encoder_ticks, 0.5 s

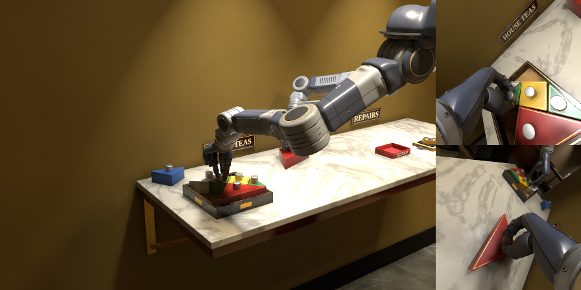R joints 12 63 -58 27 88 -77 -93, 599 -96 62, 0 0 -100, -10 100 0, 16, tips 15 31 124, 24 62 126, 6 61 125, -10 40 61, -21 40 55. L joints 61 62 -92 71 75 -43 -17, 578 307 73, 1 -1 -100, -91 41 -1, 16, tips 15 -29 124, 24 -59 125, 6 -61 125, -11 -43 56, -22 -42 51. Torso joints 695. Base. Camera -330 1290 615, 65 -69 -31, -73 -68 -1
2183,2761,1386,2350,3053,1170,989,16,15,31,124,24,62,126,6,61,125,-10,40,61,-21,40,55,2743,2759,997,2858,2897,1563,1859,16,15,-29,124,24,-59,125,6,-61,125,-11,-43,56,-22,-42,51,695,0,0,2048

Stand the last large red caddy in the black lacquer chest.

2227,2789,1383,2461,3045,1120,1081,1,16,46,119,23,54,123,6,54,123,-10,41,57,-21,41,51,2745,2763,998,2864,2896,1558,1865,25,15,-24,124,24,-64,125,6,-66,125,-11,-43,55,-21,-41,51,696,0,0,2048
